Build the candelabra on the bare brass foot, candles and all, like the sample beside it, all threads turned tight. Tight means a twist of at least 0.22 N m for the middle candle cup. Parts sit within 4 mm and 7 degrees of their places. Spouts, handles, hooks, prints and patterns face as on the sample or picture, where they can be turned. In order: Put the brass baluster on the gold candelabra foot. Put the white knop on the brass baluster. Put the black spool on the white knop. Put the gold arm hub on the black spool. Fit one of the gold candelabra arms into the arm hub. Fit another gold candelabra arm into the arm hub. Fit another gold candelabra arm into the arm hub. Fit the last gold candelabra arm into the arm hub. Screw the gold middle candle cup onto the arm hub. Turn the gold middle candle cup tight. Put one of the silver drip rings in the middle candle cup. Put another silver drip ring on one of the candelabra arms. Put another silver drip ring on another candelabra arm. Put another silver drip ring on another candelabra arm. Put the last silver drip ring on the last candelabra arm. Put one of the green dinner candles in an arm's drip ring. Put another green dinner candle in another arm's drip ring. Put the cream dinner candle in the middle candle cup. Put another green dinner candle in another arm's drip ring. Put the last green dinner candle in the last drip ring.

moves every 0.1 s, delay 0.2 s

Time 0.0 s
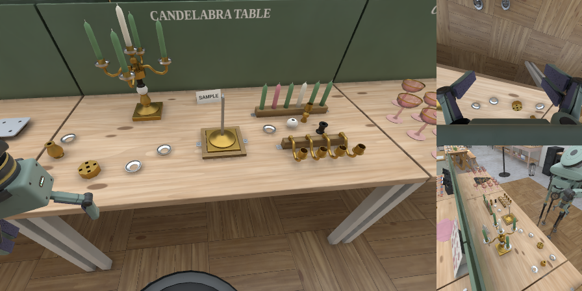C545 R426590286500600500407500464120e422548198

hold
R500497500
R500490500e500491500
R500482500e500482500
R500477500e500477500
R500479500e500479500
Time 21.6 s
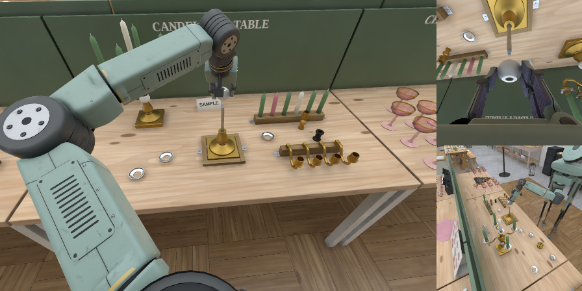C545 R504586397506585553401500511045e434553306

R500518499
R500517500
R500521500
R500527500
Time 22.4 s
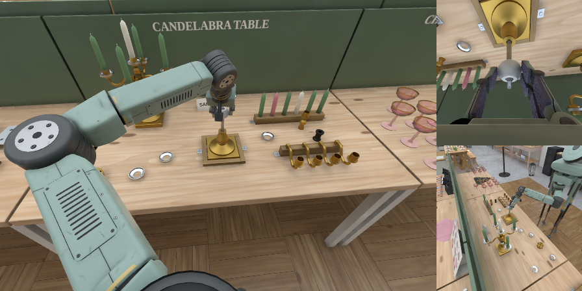C545 R504606397506584554401500511045e431562307

R500526499e498516501
R500516499
R500507500
R500502500
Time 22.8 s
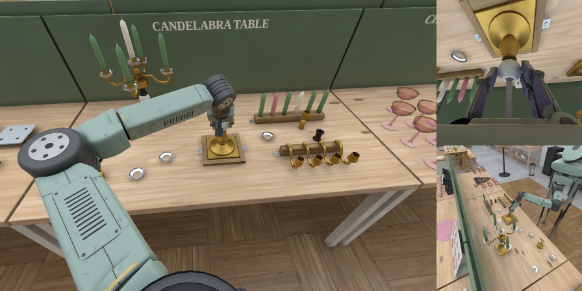C545 R504619396506584554401500511045e430569307

hold
hold
R500500500500500500526
hold
hold
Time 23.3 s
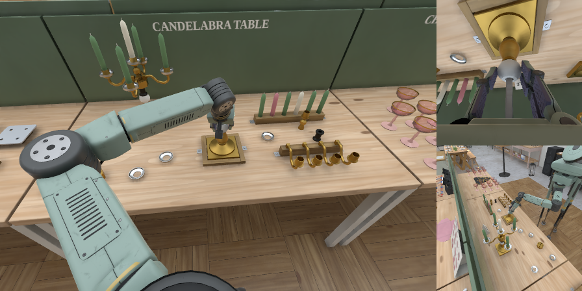C545 R504621397506584554401500511045e429571307

hold
hold
hold
hold
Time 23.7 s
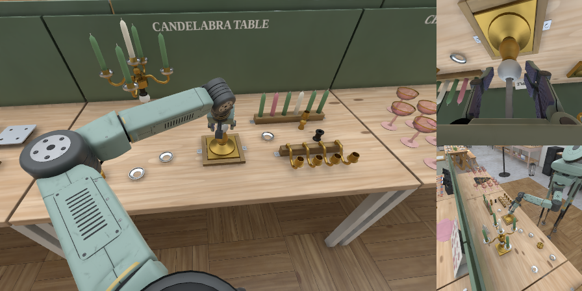C545 R504621397506584554401500511065e429571307

hold
R500497497
R499493490
R498488484
R497485481
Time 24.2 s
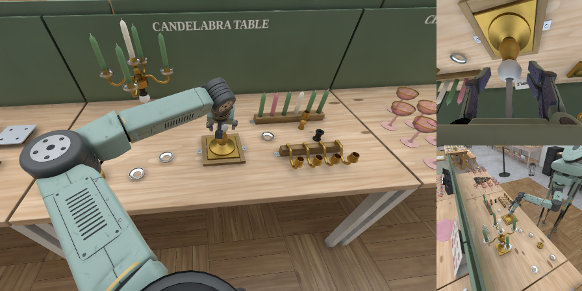C545 R504620396506584554401500511072e429570307

R503484478
R513484474
R528487475
R543494481
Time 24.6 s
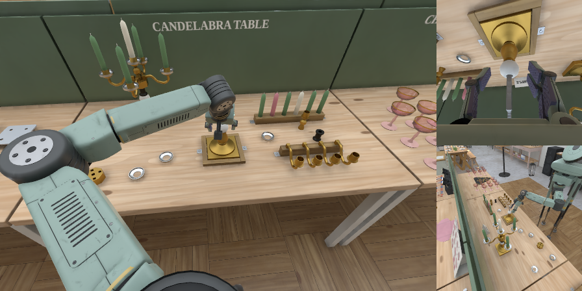C545 R503615389506584554401500511072e426567303

R554503487499500500500
R556511492e539500534
R553518495e541507533
R546526497
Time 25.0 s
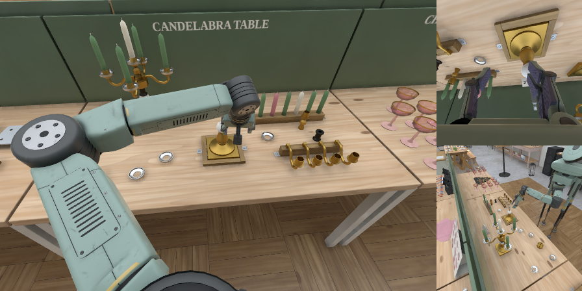C545 R519612380506584554401500511072e434562310

R533527499
R518522500500500500500
R508515500
R502507500
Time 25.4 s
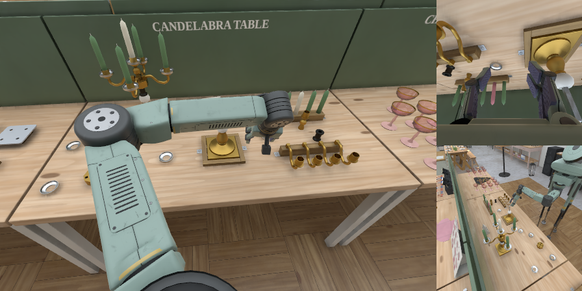C545 R538621379505584554401500510072e448566321

hold
hold
hold
B500499500
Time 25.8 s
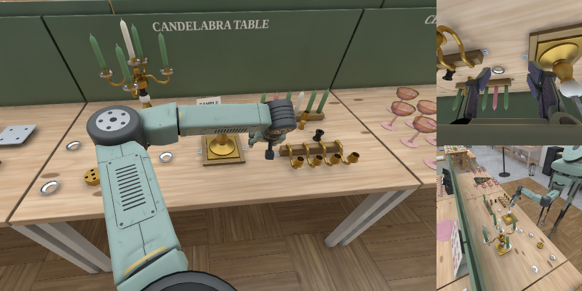C545 R540625379505584553401499510072e450568322

B502494500
B504488500
B506481500
B507475500
B509469500
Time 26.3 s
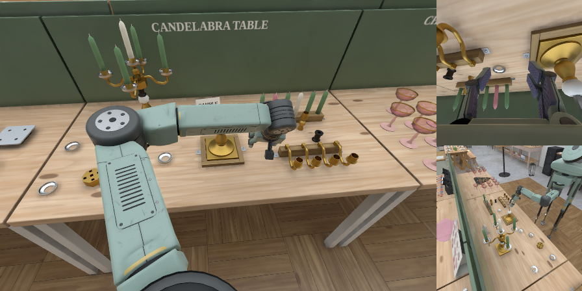C545 R540625379505584554401500510072e450568322

B510465500
B511462500
B512460500
B513457500
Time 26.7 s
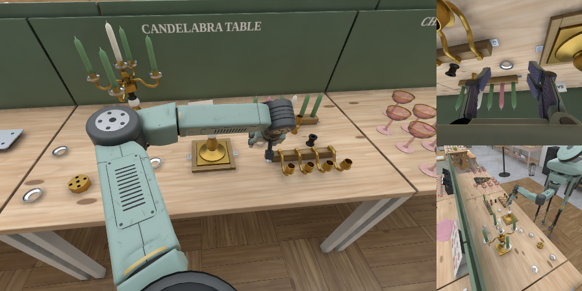C545 R540625379505584553401500511072e450568322

B513457499
B512457499
B511460500
B511463500
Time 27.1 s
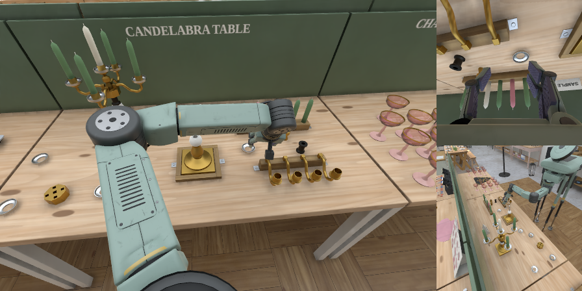C545 R540625379505584553401500510072e450568322

B511466500
B509471500
B507475500
B505482500
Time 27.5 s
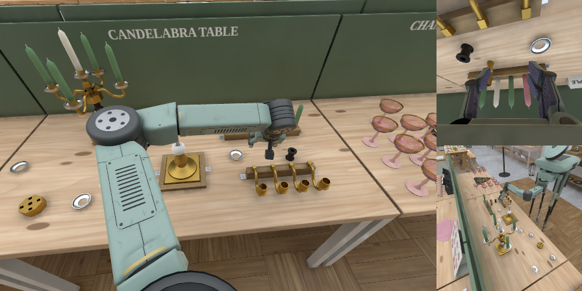C545 R540625379505584553401499510072e450568322

B503488500
hold
hold
hold
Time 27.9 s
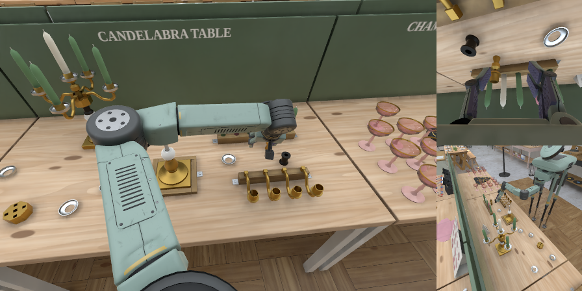C545 R540625378505584553401499510072e450568322

hold
hold
hold
hold
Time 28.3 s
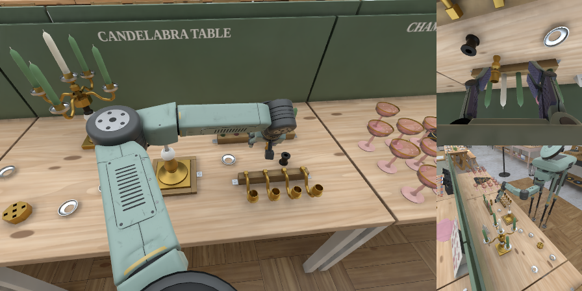C545 R540625379505584553401500510072e450568322

R505492498
R513485494
R530488487
R543500482499500500500
R549516484
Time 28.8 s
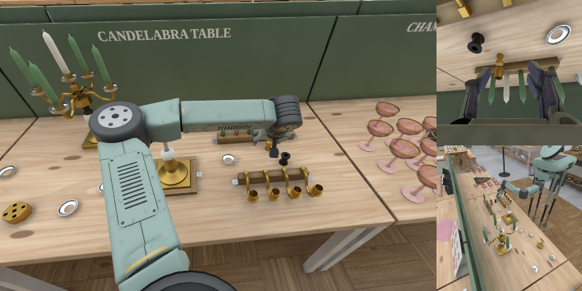C545 R544621377505584554401500510072e452566323

R543529491
R530531498
R515523504
R505512504
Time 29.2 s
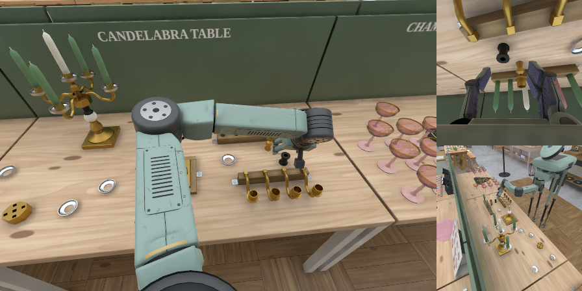C545 R563629371505585553401499510072e468567330

hold
hold
hold
hold
R500506504500500500488
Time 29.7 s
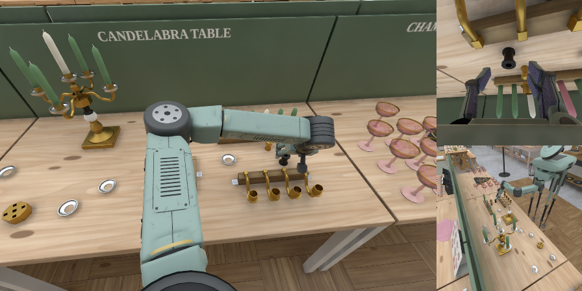C545 R565634373505585553401500511072e472571331

R501513508e500510501
R502518511e503515502
R502520512500501499500e503514502
R502517511
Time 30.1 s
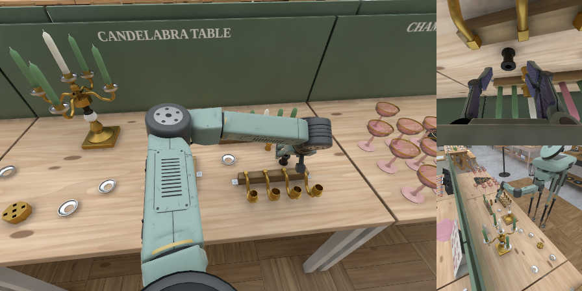C545 R565637375505585553401500511061e473572331

R501514508
R501507505500500500500
hold
hold
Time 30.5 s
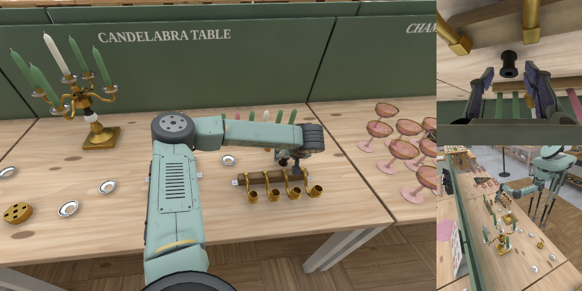C545 R566645379506585553401500511060e474578332

hold
R500497500500500500468
hold
hold
hold
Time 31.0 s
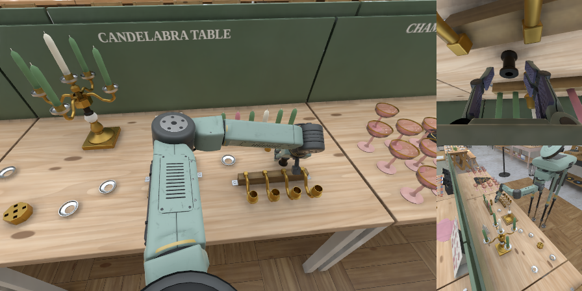C545 R566644379506585553401500511059e474578332

hold
hold
hold
hold
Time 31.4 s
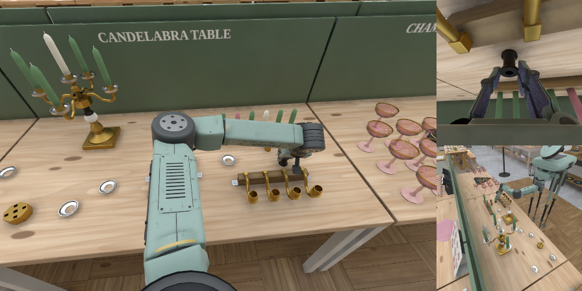C545 R566644379506585553401500511034e474578332

R499495500
R498486500
R491473499500498500500
R479461496500495500500
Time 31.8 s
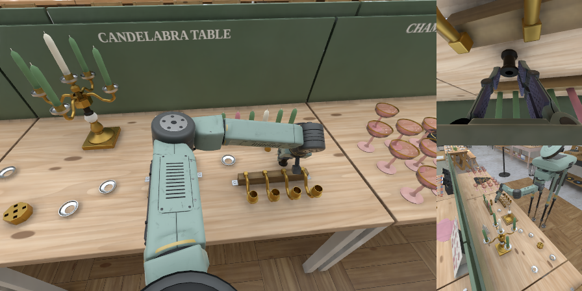C545 R566644379506585553401500511033e474577332

R467456494500493500500
R457457494500491500500
R452461493500489500500e465480484
R449463492500489501500e465482482
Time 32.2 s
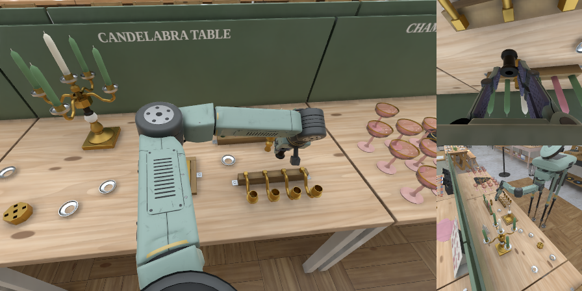C545 R558629378503585553400501505033e467569329

R449464492500489501500
R447462492500488501500
R449463492500488500500
R448461492500488500500
